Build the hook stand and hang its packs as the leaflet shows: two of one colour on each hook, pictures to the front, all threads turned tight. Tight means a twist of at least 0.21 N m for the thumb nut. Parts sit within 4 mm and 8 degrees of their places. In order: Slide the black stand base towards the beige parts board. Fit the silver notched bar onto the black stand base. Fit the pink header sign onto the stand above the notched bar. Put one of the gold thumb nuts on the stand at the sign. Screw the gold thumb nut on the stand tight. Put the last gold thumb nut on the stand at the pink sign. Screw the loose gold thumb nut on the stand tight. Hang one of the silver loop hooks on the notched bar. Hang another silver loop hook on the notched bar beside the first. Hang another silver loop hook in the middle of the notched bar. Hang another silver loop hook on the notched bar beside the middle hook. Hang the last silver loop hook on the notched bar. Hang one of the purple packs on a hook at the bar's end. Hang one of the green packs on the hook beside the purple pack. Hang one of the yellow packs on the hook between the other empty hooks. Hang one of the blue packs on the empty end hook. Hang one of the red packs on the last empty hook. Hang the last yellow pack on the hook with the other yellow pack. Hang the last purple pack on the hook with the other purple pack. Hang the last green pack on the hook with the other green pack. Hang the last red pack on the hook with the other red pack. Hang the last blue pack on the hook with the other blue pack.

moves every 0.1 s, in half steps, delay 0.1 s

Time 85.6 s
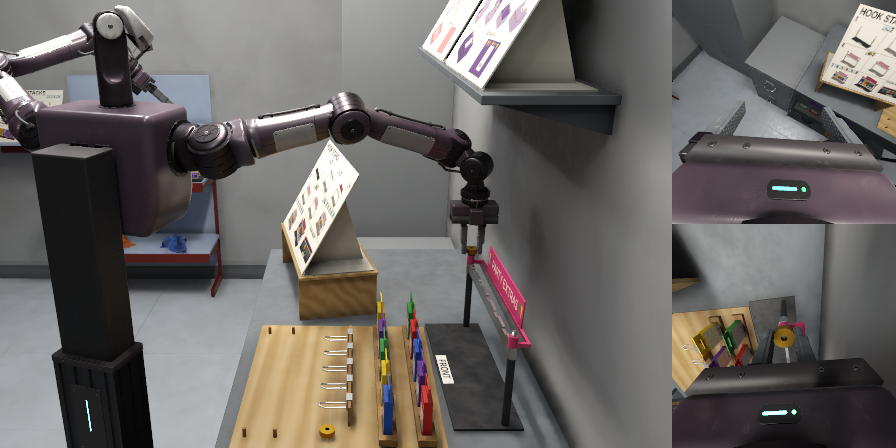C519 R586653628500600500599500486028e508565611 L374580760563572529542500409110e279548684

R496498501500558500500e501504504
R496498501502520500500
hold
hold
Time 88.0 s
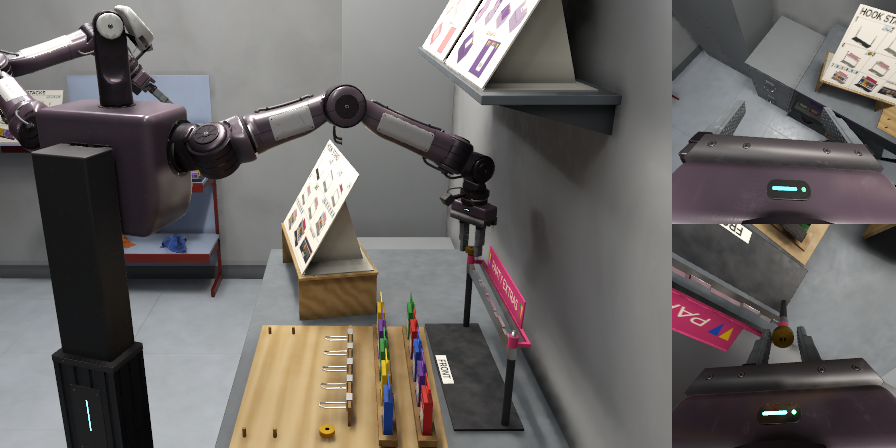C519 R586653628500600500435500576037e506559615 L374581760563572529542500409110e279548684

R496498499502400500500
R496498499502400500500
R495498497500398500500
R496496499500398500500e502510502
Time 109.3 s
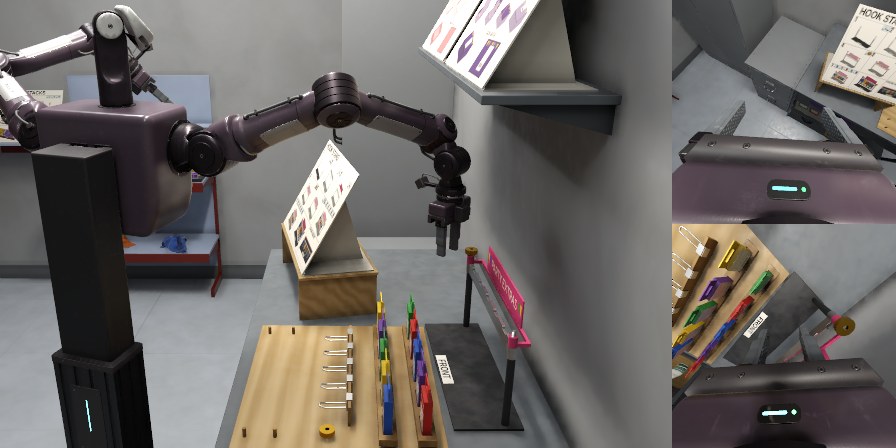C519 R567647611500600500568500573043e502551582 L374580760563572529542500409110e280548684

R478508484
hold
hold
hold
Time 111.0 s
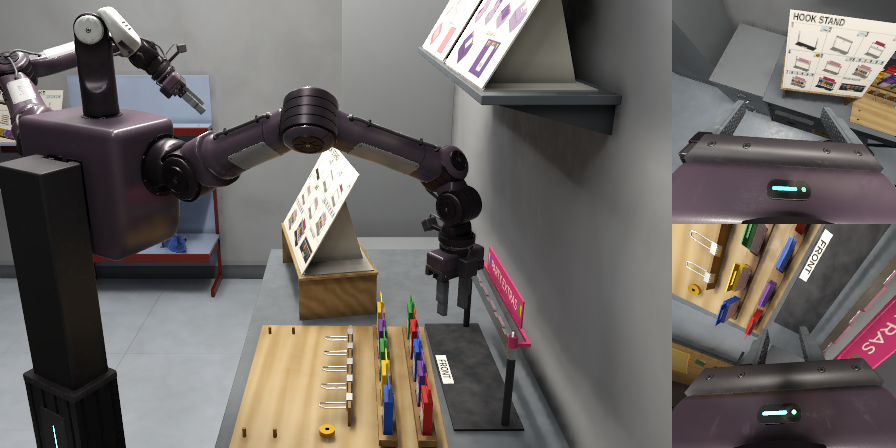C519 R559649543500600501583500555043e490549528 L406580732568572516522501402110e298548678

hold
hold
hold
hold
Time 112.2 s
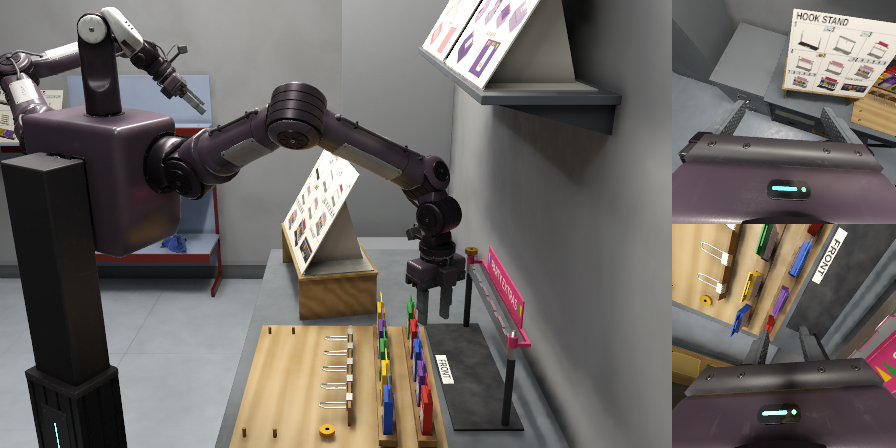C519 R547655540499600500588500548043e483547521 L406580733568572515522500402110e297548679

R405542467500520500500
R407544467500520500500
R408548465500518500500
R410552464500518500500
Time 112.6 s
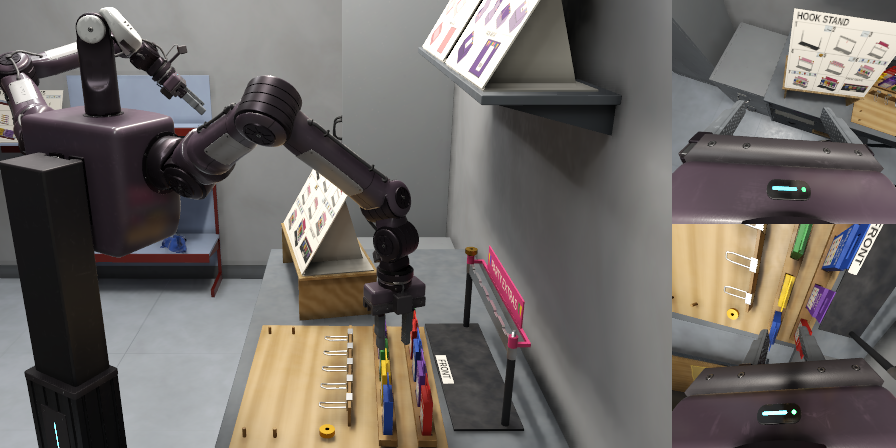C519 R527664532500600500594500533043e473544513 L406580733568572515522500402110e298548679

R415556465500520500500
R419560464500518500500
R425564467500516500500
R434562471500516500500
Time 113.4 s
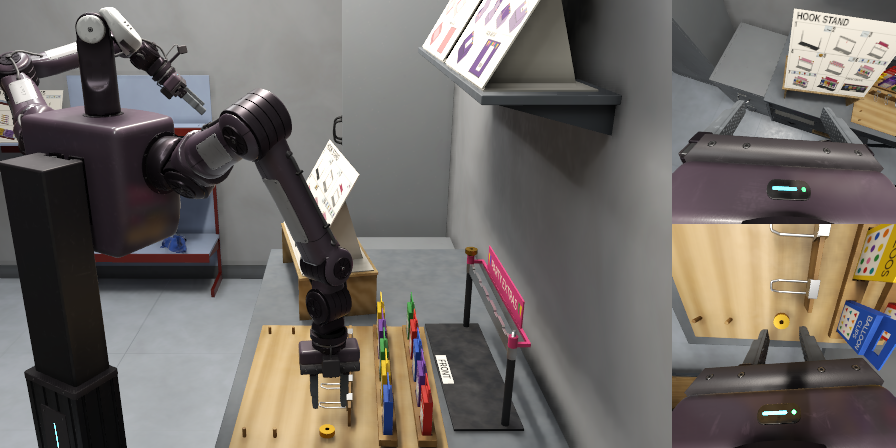C519 R497688519500600500599500510043e469549508 L406580733568572515522500402110e298548679

R498498498
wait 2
R498498498
R500498498
R500500498
hold
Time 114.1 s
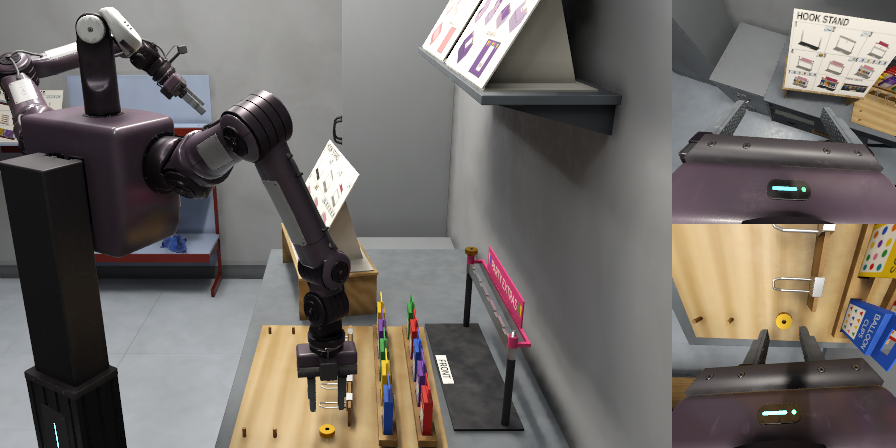C519 R497689519500600500599500510043e470549508 L406580733568572515522500402110e298548679

hold
hold
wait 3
R498518500
R498538500
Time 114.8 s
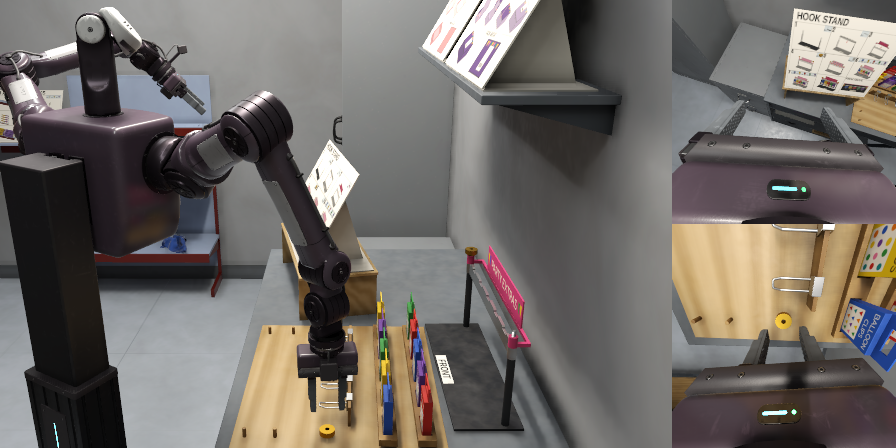C519 R497689519500600500599500510043e470550508 L406580733568572515522500402110e298548679

R498552500
R498556500
R498544500
R498528498
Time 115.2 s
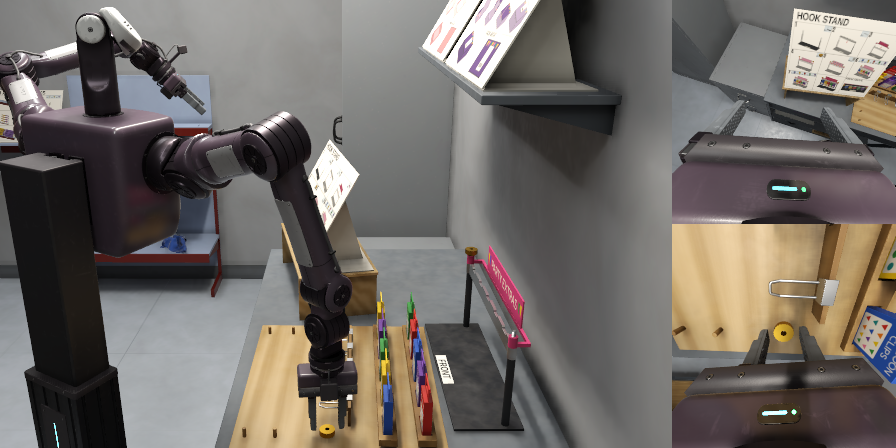C519 R497701519499600500599501510043e477558509 L406580733568572515522500402110e298548679

R498512498
hold
hold
R498500500502500500481
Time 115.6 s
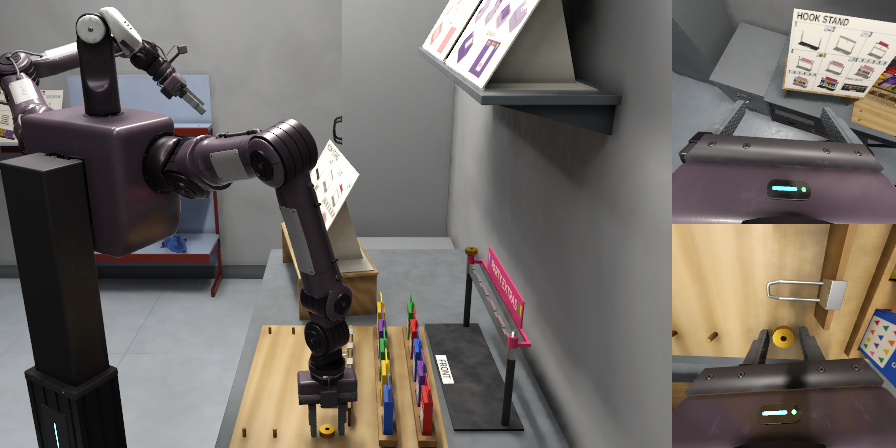C519 R497704519500600500599500510043e479561510 L406580733568572515522500402110e298548679

hold
R498500498
hold
hold
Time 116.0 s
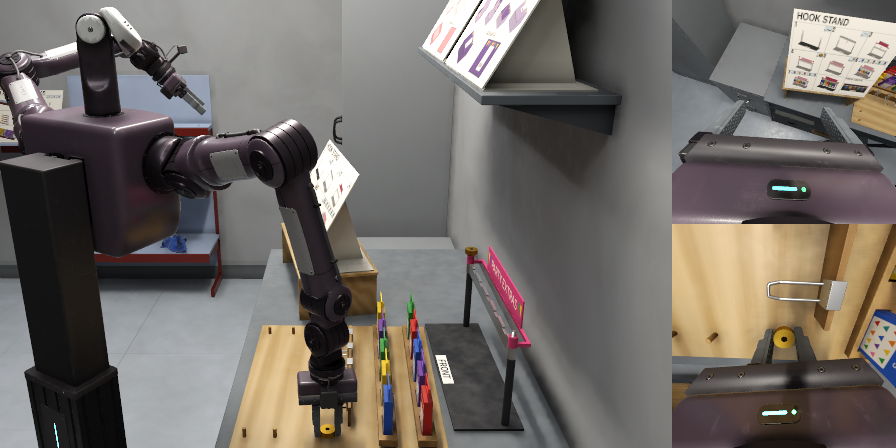C519 R497704519500600501599500510029e479561510 L406580733568572515522500402110e298548679

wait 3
R498480498
R498460498500498500500e473474489
R500438500500492500500e461454488
R504420501500482498500e456440497
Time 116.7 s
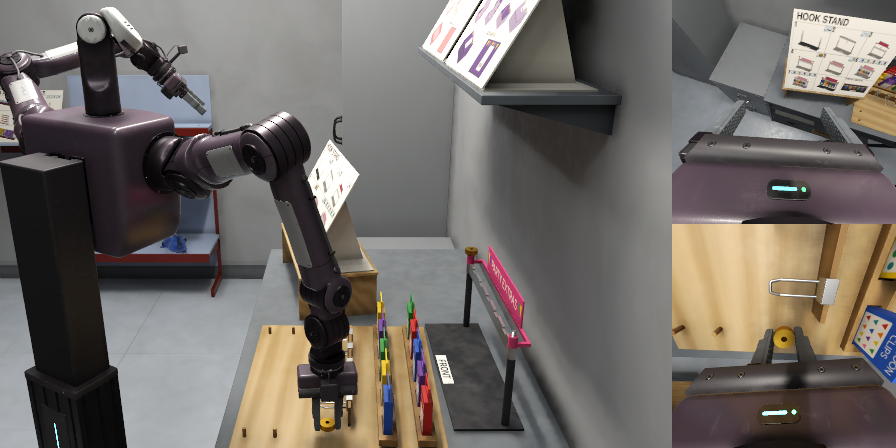C519 R497698519500600500599500512029e476558509 L406580733568572515522500402110e298548679

R517404502500466500500e457432507
R536398505500454500500e461434517
R562410505500444500500e483450524
R585426504500434500500e508470529
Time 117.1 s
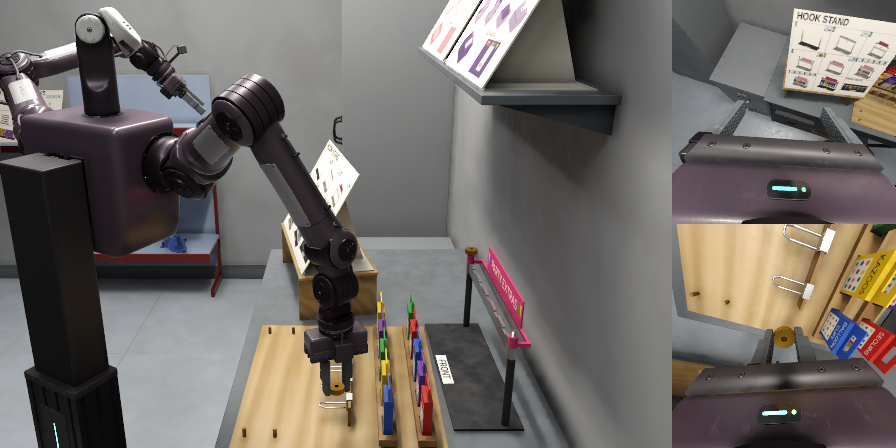C519 R503677520500600500592500539029e467543510 L406580733568572515522500402110e298548679

R599444505500430500500
R602458507500428500500
R591464505500428500500
R579466503500428500500
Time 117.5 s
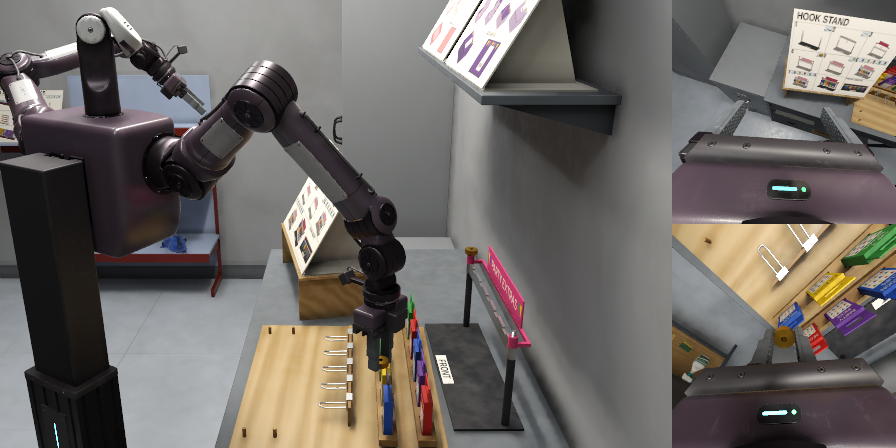C519 R525666521500600500559500581029e472539516 L406580733568572515522500402110e298548679

R570466503500428498500
R564466504500428498500
R562468503500428498500
R562470501500426500500
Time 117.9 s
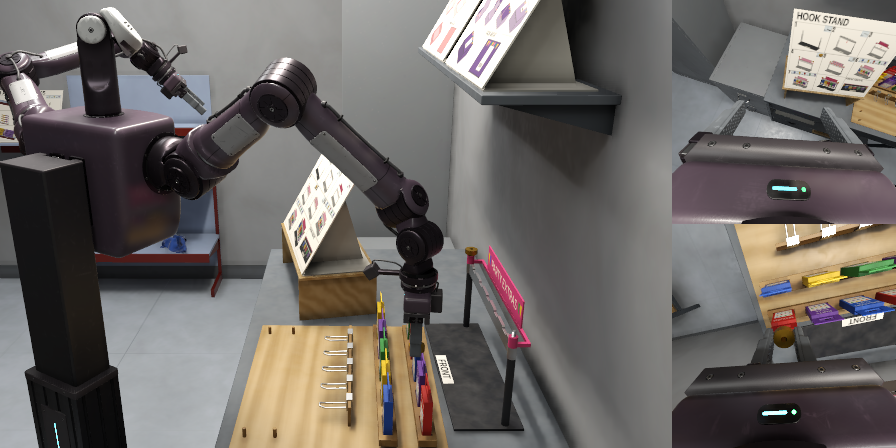C519 R540659523500600500508500600029e479539524 L406580733568572515522500402110e298548679

R566470500500426500500
R567470500500428498500
R569470499500428498500
R572468501500428500500
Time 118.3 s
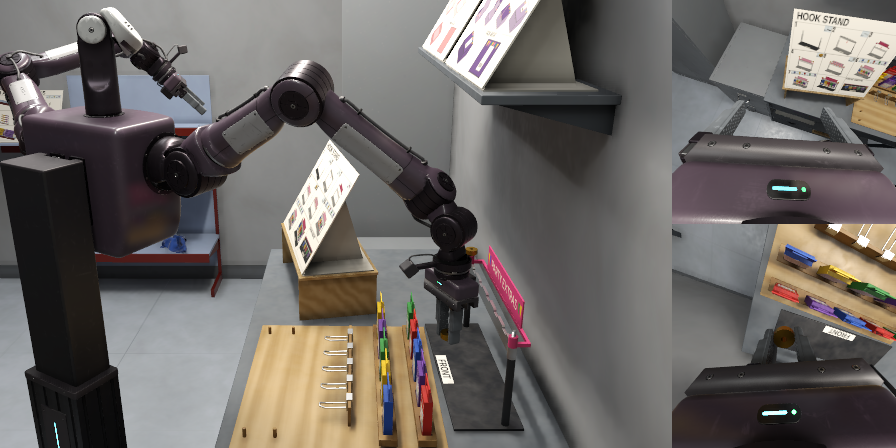C519 R556653523500600500453500588029e487540533 L406580733568572515522500402110e298548679

R574472502500428500500
R577476504500428498500
R579484503500432498500
R577492504500442500500
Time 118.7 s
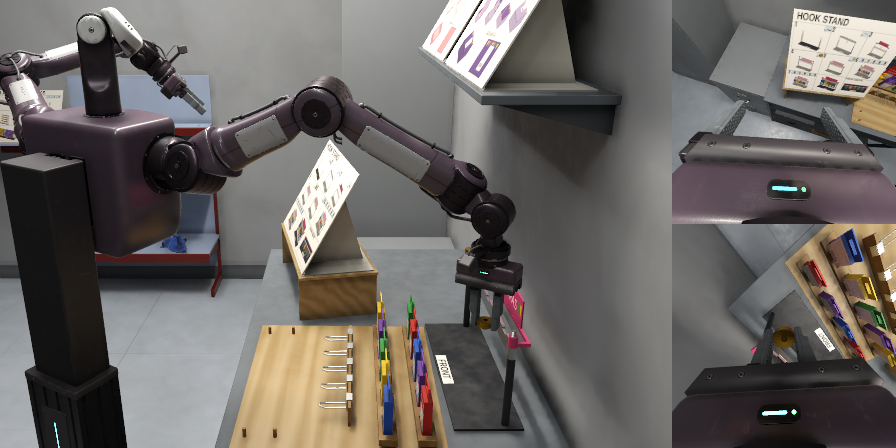C519 R571648524500600500417500556029e495547542 L406580733568572515522500402110e297548679

R560498503502456500500
R541500499502472498500
R518498498500488498500
R500496498500496498500
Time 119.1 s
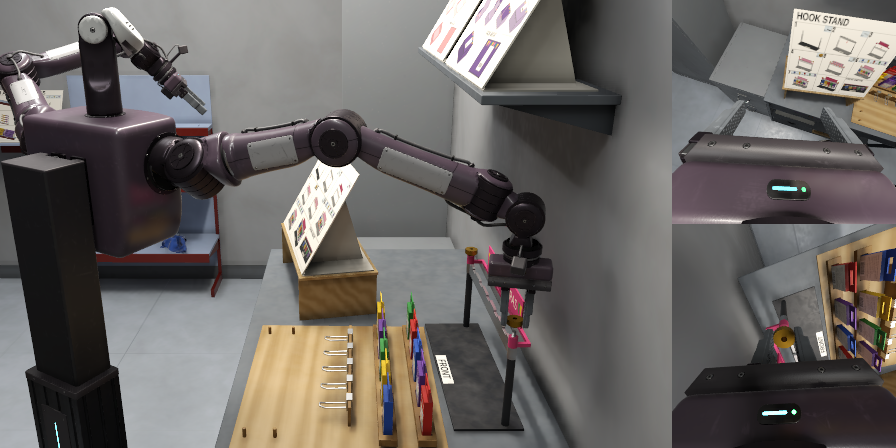C519 R586648524500600500403500524029e502562546 L406580733568572515522500402110e297548679

hold
hold
hold
hold
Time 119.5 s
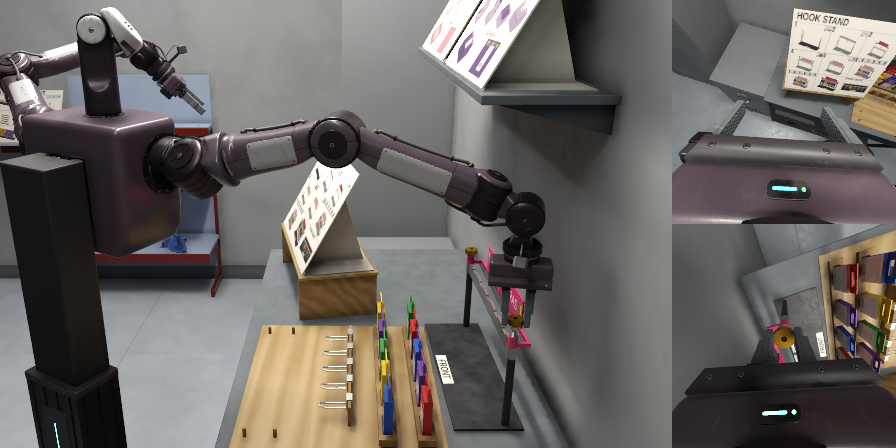C519 R586648524500600500403500523029e502563546 L406580733568572515522500402110e297548679

R498498498
hold
hold
hold
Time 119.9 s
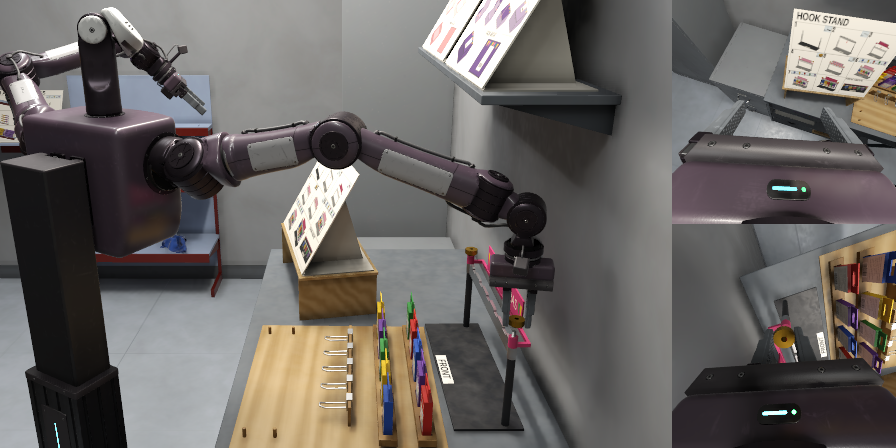C519 R586648524500600500403500523029e502563546 L406580733568572515522500402110e297548679

hold
hold
R494496501
hold
R494496499
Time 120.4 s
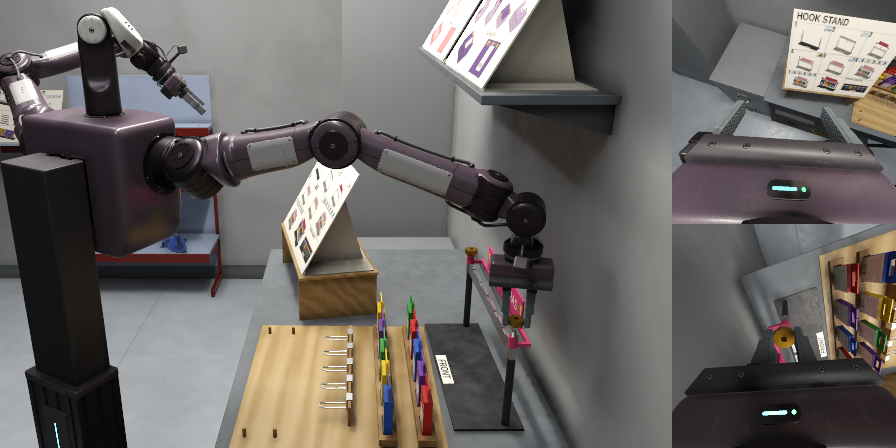C519 R586648524500600500403500523029e502563546 L406580733568572515522500402110e297548679

hold
hold
hold
R496500501
R495506503
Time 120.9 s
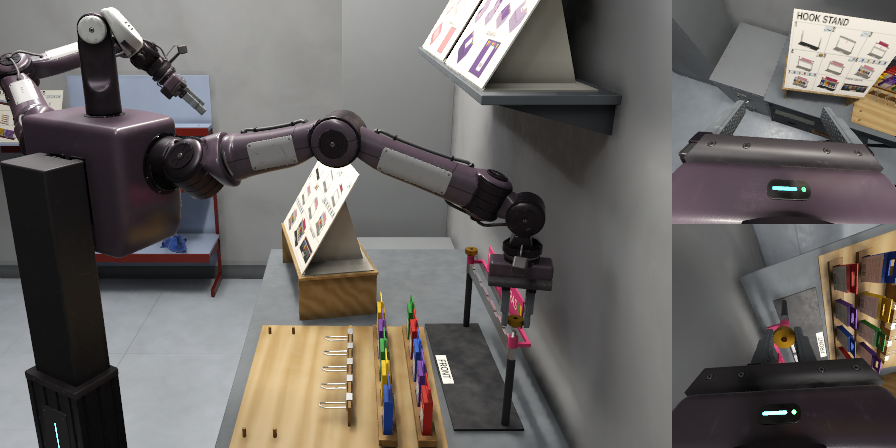C519 R586648524500600500403500523029e502562546 L406580733568572515522500402110e297548679

R495508503
R495508503
R497508503
R496508501
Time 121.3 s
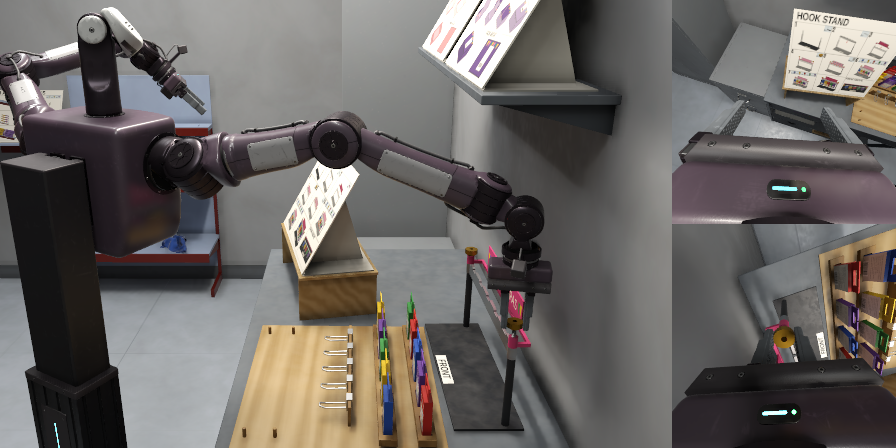C519 R586650525500600500403500523029e503563546 L406580733568572515522500402110e297548679

R496506499
R494508499
hold
R494500501
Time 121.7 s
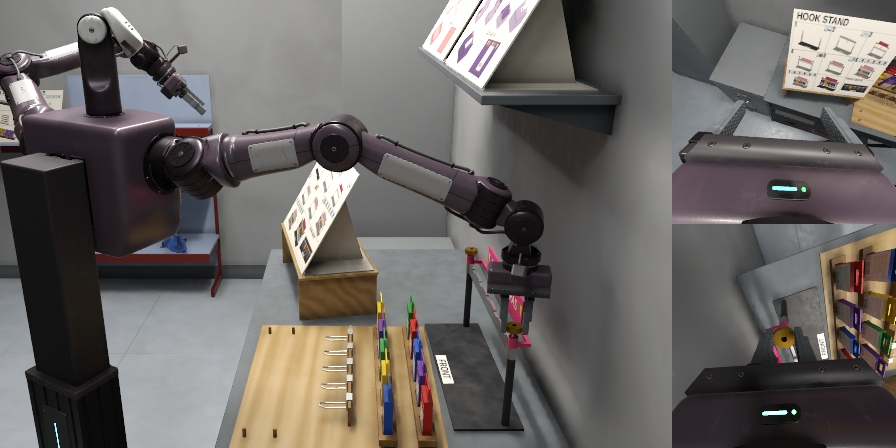C519 R586652525500600500403500523029e503565546 L406580733568572515522500402110e297548679

R494498501
hold
hold
R494500501500546500500
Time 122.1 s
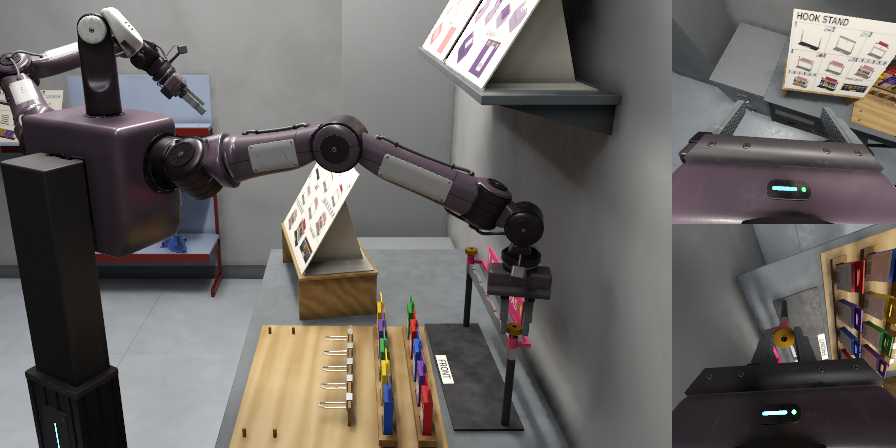C519 R586652525500600500403500523029e503565546 L406580733568572515522500402110e297548679

R494500501500590500500
R496500501500604500500
R496500501502608500500
R496500501502608500500
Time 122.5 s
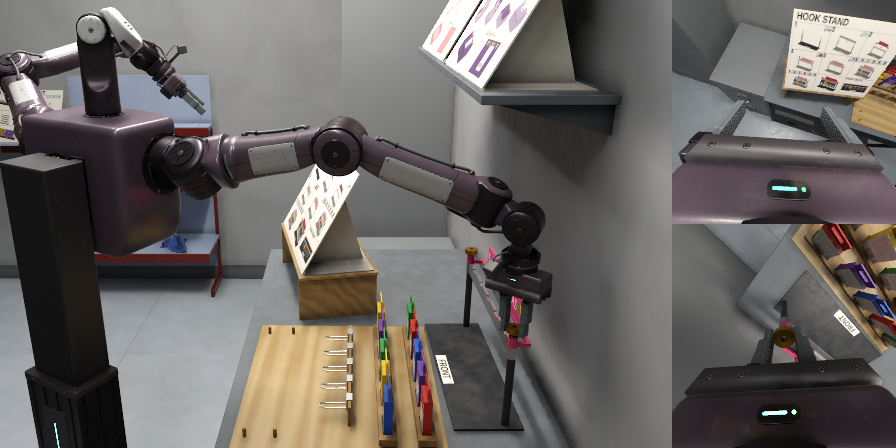C519 R585652525500600500435500576029e503566546 L406580733568572515522500402110e297548679

R496500501500608500500
R498500498500606500500
R498500498500606500500
R498500498500608498500e501504504
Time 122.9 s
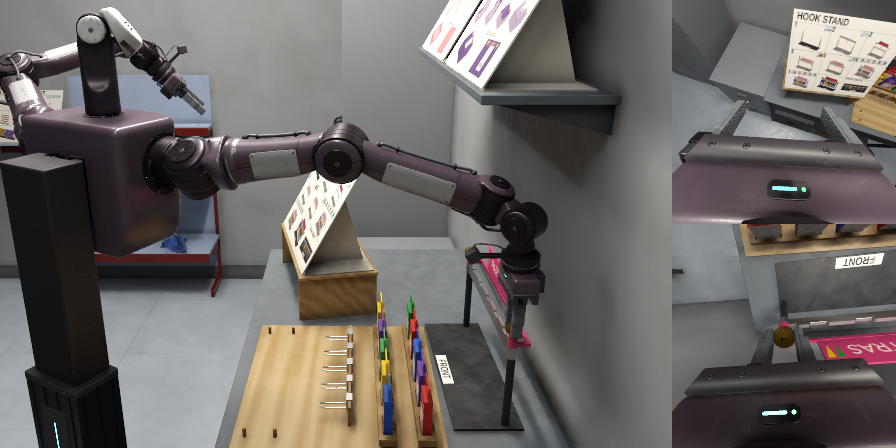C519 R585652526499600500511500599029e504570547 L406580733568572515522500402110e297548679

R498500498500608498500
R497500497500608500500e500500502
R497500497500606500500
R495500497500606500500e500500502
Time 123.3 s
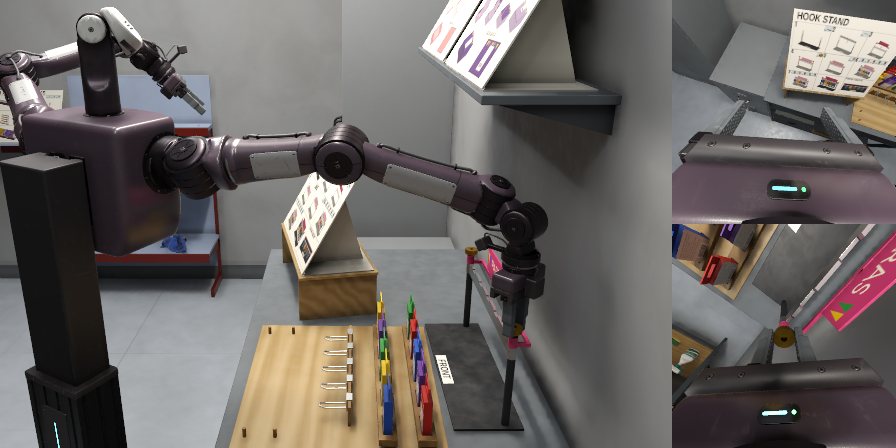C519 R586653526500600500580500560029e504570547 L406580733568572515522500402110e297548679

R495500497500606500500e500498500
R495500497500606500500e500500502
R495500495500606500500e500502502
R493500495500608500500e500502502
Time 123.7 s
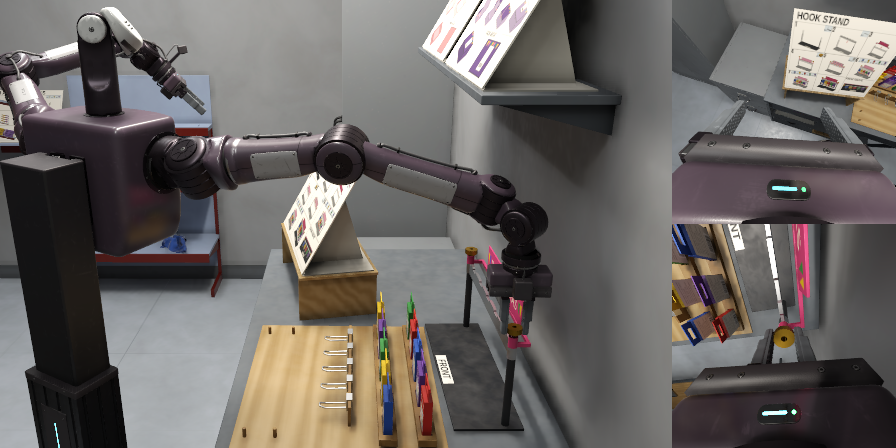C519 R586653526500600500599500483029e504570547 L406580733568572515522500402110e297548679

R493500495500608500500e500502502
R493500497500606502500e501502504
R493500497500606502500
R493500497500606500500e501502504
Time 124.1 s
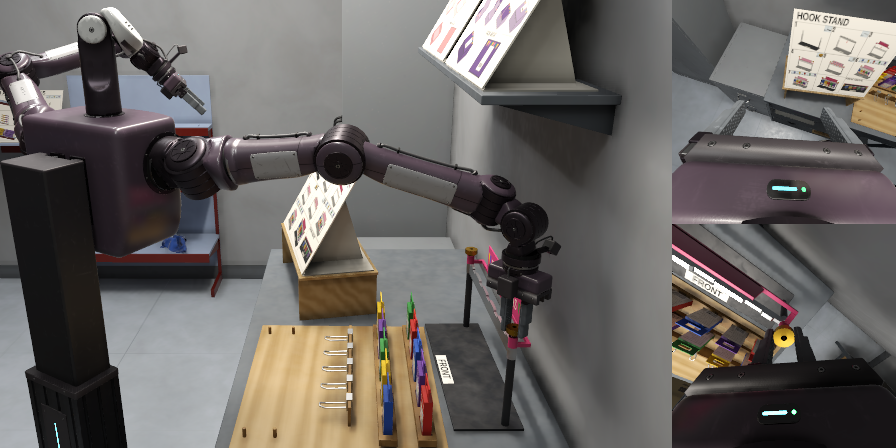C519 R586653526500600500555500417028e504570547 L406580733568572515522500402110e297548679

R493500497500600500510e498494502
R494500499500562500500
R494500499500514500500
R494500499500458500500
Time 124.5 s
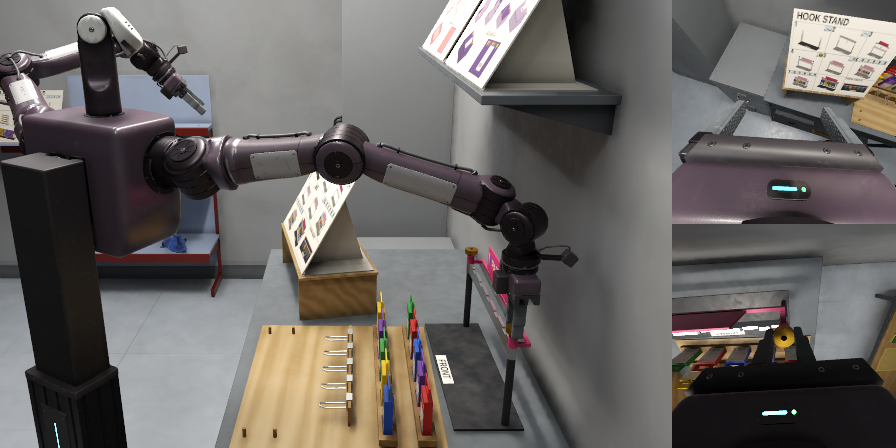C519 R586653526500600500501500400028e504570547 L406580733568572515522500402110e297548679

R496498501500414500500
R496494501500396500500
R494496501500394500500
R494496499500394500500
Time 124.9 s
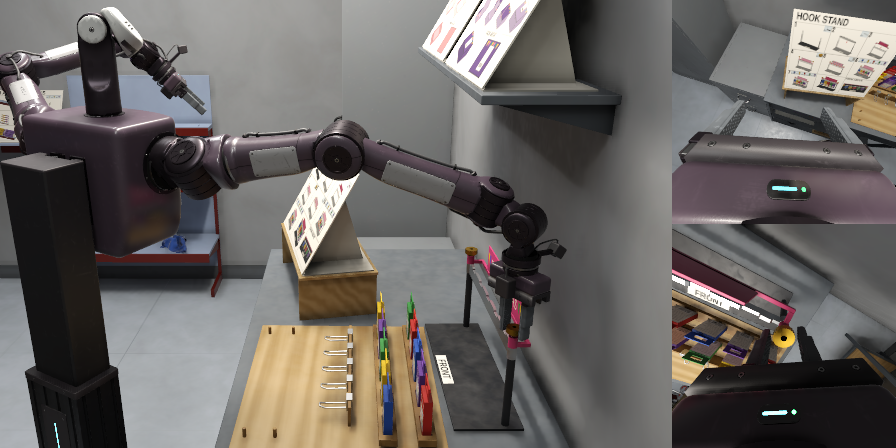C519 R586653526500600500551500414038e504568546 L406580733568572515522500402110e297548679

R496496499500394500500
R496496499500394500500
R496498499500396500500
R496498499500396500500
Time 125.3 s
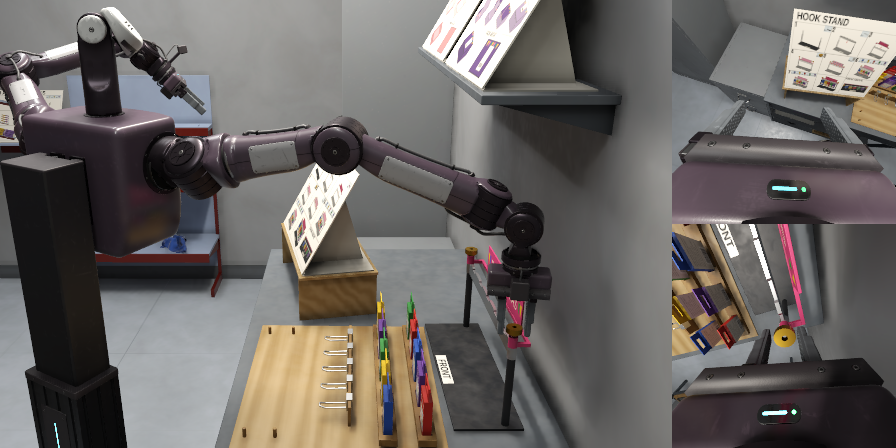C519 R586653526499600500599501489038e503566546 L406580733568572515522500402110e297548679

R496498499500394500500
R496496501502396500500
R496496499502396500500
R496498499500396500500
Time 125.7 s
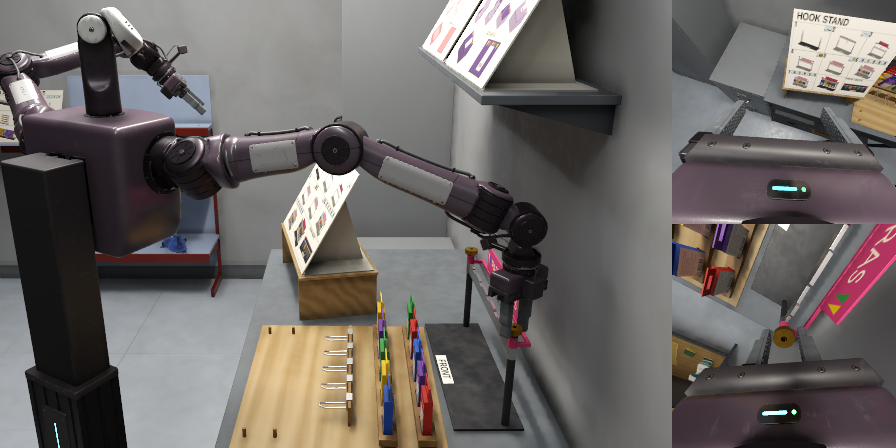C519 R586653526499600500576501565038e503567546 L406580733568572515522500402110e297548679

R496498499500396498500
R496498499502394500500e502510498
R494496499502394500500
R494496501502396500500e502506500
